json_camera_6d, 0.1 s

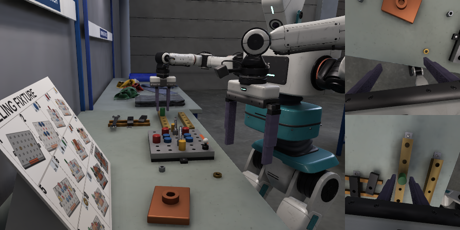R -51 -34 1396, -1 97 25, 99 -2 13, 41. L 186 84 672, -2 97 25, -43 -23 87, 128. Base. Camera 372, 2 -97 -25
{"right": {"position": [-0.051, -0.034, 1.396], "rotation": [-0.134, -0.246, 0.960, 0.991, -0.022, 0.133], "gripper": 0.041}, "left": {"position": [0.186, 0.084, 0.672], "rotation": [-0.901, 0.093, -0.423, -0.433, -0.229, 0.872], "gripper": 0.128}, "base": [0.000, 0.000, 0.000]}

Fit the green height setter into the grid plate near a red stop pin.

{"right": {"position": [-0.051, -0.023, 1.398], "rotation": [-0.133, -0.246, 0.960, 0.991, -0.017, 0.132], "gripper": 0.041}, "left": {"position": [0.186, 0.084, 0.672], "rotation": [-0.901, 0.093, -0.423, -0.433, -0.229, 0.872], "gripper": 0.128}, "base": [0.000, 0.000, 0.000]}
